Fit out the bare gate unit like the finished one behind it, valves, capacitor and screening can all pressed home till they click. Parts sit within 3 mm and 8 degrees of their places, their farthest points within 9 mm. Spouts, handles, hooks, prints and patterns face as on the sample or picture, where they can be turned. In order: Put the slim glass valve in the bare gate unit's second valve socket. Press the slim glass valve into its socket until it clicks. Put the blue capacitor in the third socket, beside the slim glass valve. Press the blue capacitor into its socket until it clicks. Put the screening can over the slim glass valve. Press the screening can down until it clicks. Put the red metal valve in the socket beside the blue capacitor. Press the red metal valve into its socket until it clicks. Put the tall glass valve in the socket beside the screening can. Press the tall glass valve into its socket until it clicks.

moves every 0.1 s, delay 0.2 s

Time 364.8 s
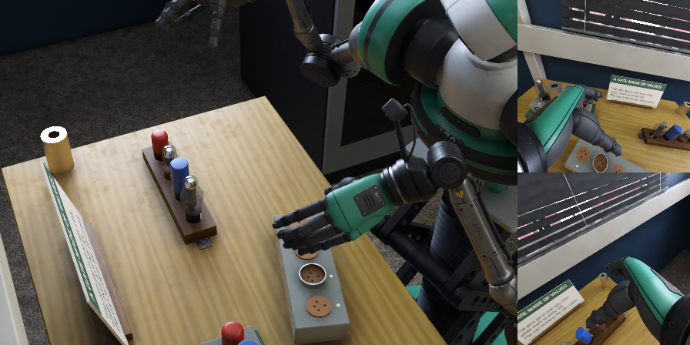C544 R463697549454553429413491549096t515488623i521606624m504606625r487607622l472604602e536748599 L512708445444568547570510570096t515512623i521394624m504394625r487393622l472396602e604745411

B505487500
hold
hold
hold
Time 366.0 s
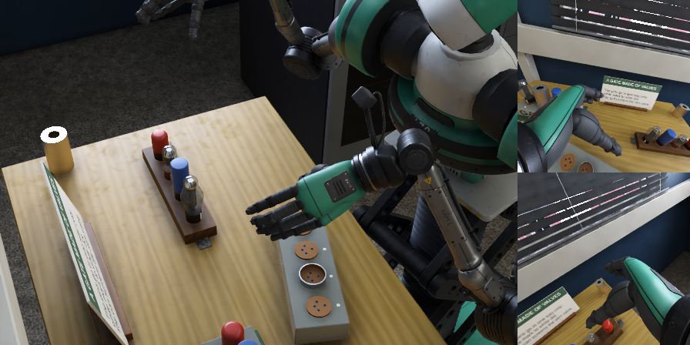C544 R457697553454553429413491549096t515488623i521606624m504606625r487607622l472604602e530748603 L507708449443568547570510570096t515512623i521394624m504394625r487393622l472396602e598745415

Rr500497501
Ri501500500m501500500r500476499l501488505
Ri502500500m502500500r501442481l504457504
Ri502500500r502440455l507437480
Rr503462450l506450456
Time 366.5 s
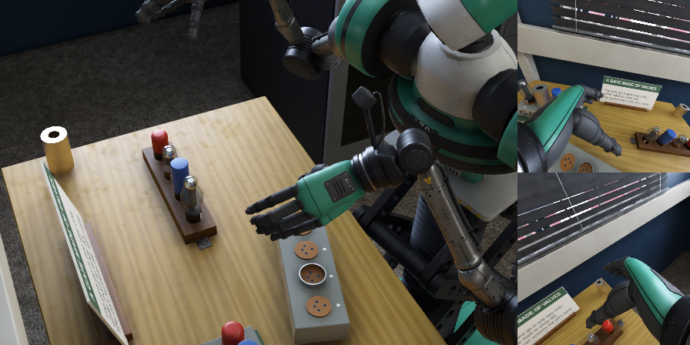C544 R457697553454553429413491549096t515488623i521606624m504606625r487599623l472602604e530748603 L506708449443568547570510570096t515512623i521394624m504394625r487393622l472396602e598745415

Rl503478458
Rr501499489l500498476
Rr500500498l500501494
R500500500t500503501i501493501m500496500r500501496l500501496 L501500499
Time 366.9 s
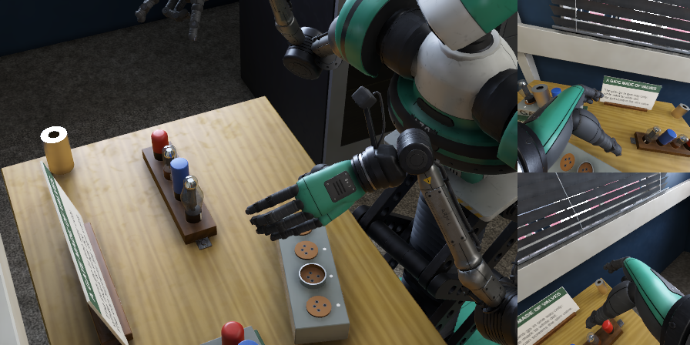C544 R457697553454553429413491549096t515488623i523606624m506606625r490540572l479537569e530748603 L506708449443568547570510570096t515512623i521394624m504394625r487393622l472396602e598745415

R499502498502499499500t500509501i500488501m500491500 L502500497
R499506494505499498500t500511501i500486501m500488500 L506500492
R498513488511498497500t500511500i500488500m500488500 L513499483
R499521481517496496500t500511500i500489500m500488500 L520499474
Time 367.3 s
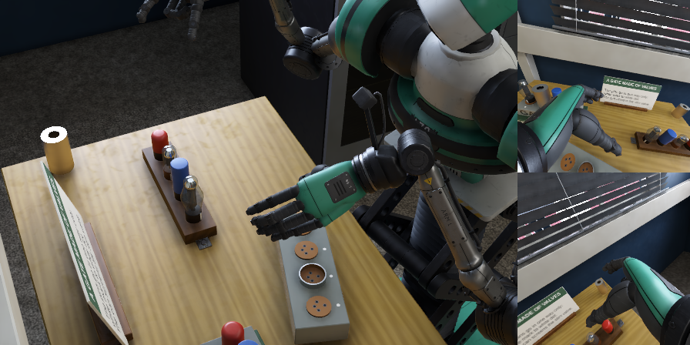C544 R457697552455555430413491548089t515494624i523596626m506600625r490540567l478539560e530747604 L507708448443568547570510570096t515512623i521394624m504394625r487393622l472396602e600745415

R499527475522494494500t500512500i500489500m500488500 L525500467
R498530472525493493500t500514500i500489500m501488500 L528500463
R497532471525493492500t500512500i500495500m501488500 L529499461
R497533471525492491500t500509500i500495500m500495500 L528499461
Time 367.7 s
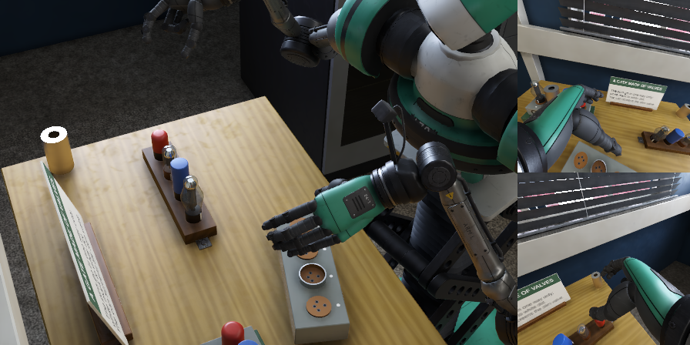C544 R457706546462571440410487542064t515506624i523583626m506587625r490540567l478539560e528742608 L514708439443568547570510571096t515512623i521394624m504394625r487393622l472396602e608746413

R497532471524492490500t500503500m500496500 L528500461
R496531472523492490500t500499500i500499500m500499500 L528500462
R496529474521492490500t501511498i500494499m500492498r500500498l501500499 L527500463
R496527477519492491500t500502500i500499500m500499500r500500499l501500500e479402489 L526499465
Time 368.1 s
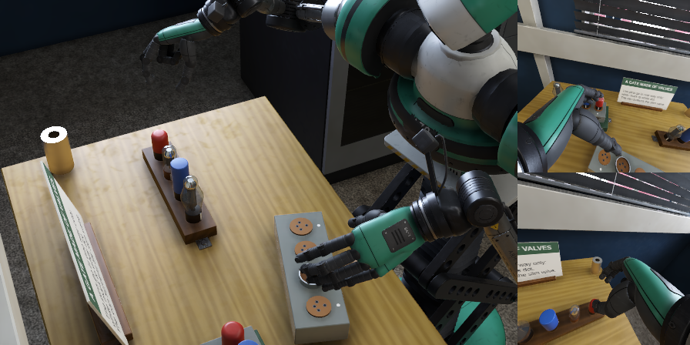C544 R456720535478592466404487526043t515518624i523575626m506577625r490540567l478539560e517722613 L525708423443568547570510571096t515512623i521394624m504394625r487393622l472396602e622747412

R497522480516494492500t500510498i500494499m500495499r500500498l500500499 L524500468
R499519481512494492500t499496501i500502500m500503501r500500501l500500501 L521500471
R499512486508496494500 L516500477
R499508491504497497500r500500501 L511499484
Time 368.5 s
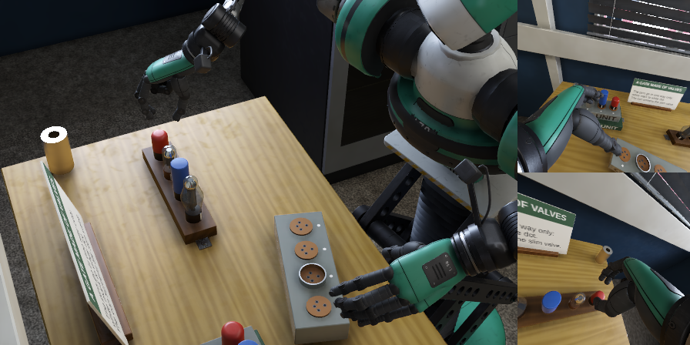C544 R455732526494599492401495513034t516523624i523572625m506572625r490540565l479539559e508685609 L536708408443567547570510571096t515512623i521394624m504394625r487393622l472396602e630748413

L506499492
R500501499500499500500 L503499497
hold
L501500500
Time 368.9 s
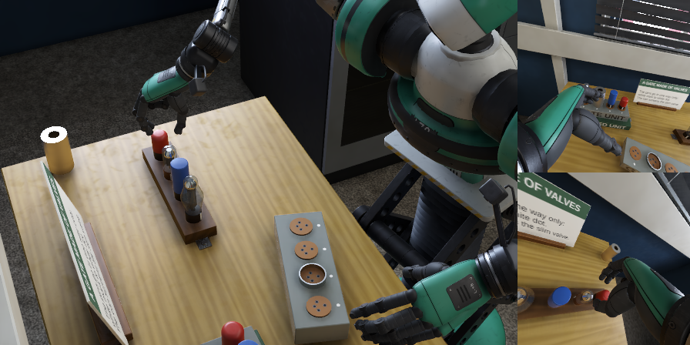C544 R455736523500600500400500509039t515520625i523574625m506574625r490540566l479539560e505674602 L541708400443568547570510571096t515512623i521394624m504394625r487393622l472396602e632747413

hold
L500500500
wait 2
R504502499
R507504498
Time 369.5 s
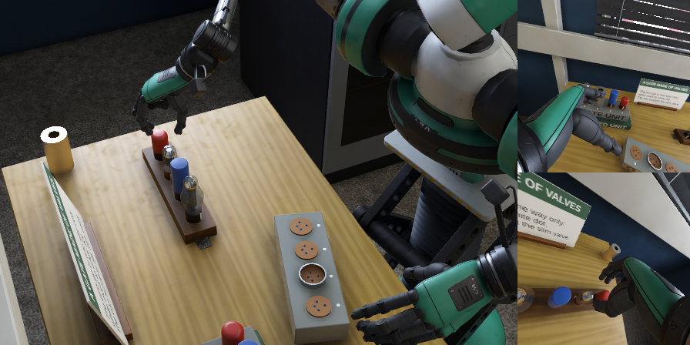C544 R455736522500600500400500508040t515520625i523574625m506575625r490540566l479539560e505674602 L541708400443568547570510571096t515512623i521394624m504394625r487393622l472396602e632748413

R507507498500500499500
R504510499
R502517499500499499500
R501523500
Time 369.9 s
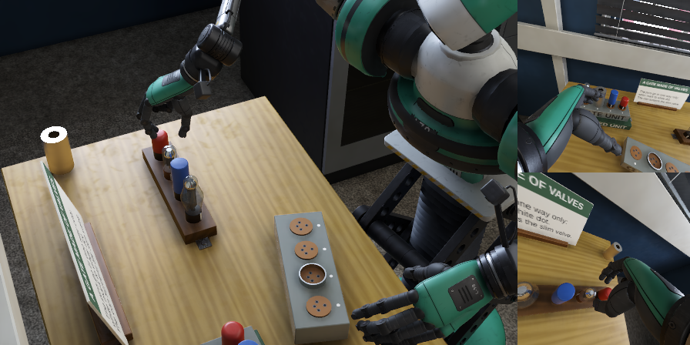C544 R457738522500600500400500508040t515520625i523574625m506575625r490540566l479539560e505674601 L541708400443568547570510571096t515512623i521394624m504394625r487393622l472396602e632748413

R501526500
R501524500t500504500i500498500m500497500
R500517500t500506500i500496500m500495500
R500509500t500506500m500495500
